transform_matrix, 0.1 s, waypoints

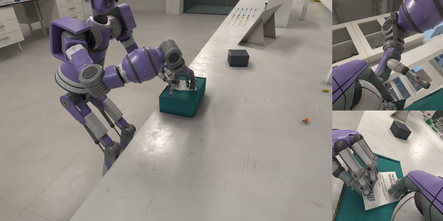R 558 -147 1002, -10 -3 -100, 39 92 -6, 96, tips 16 -12 123, 21 106 124, 4 106 125, -12 107 121. L 511 -103 1006, 77 -42 -48, -43 23 -88, 0, tips 18 -42 124, 21 -54 125, 4 -50 124, -12 -48 120. Base. Camera 831 -994 1479, -31 77 -55, 93 36 -2
right matrix: -0.915 0.393 -0.096 0.558 0.397 0.917 -0.026 -0.147 0.078 -0.062 -0.995 1.002; gripper: 0.096; thumb: 0.016 -0.012 0.123; index: 0.021 0.106 0.124; middle: 0.004 0.106 0.125; ring: -0.012 0.107 0.121
left matrix: -0.477 -0.425 0.769 0.511 -0.879 0.231 -0.418 -0.103 0.000 -0.875 -0.484 1.006; gripper: 0.000; thumb: 0.018 -0.042 0.124; index: 0.021 -0.054 0.125; middle: 0.004 -0.050 0.124; ring: -0.012 -0.048 0.120
base: 0.000 0.000 0.000

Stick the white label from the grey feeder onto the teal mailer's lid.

right matrix: -0.910 0.401 -0.105 0.558 0.407 0.912 -0.049 -0.147 0.076 -0.087 -0.993 0.998; gripper: 0.095; thumb: 0.015 -0.012 0.123; index: 0.021 0.105 0.125; middle: 0.003 0.108 0.126; ring: -0.013 0.108 0.122
left matrix: -0.478 -0.426 0.768 0.512 -0.879 0.231 -0.418 -0.103 0.001 -0.875 -0.485 1.006; thumb: 0.019 -0.056 0.118; index: 0.021 -0.045 0.122; middle: 0.005 -0.047 0.122; ring: -0.012 -0.047 0.121
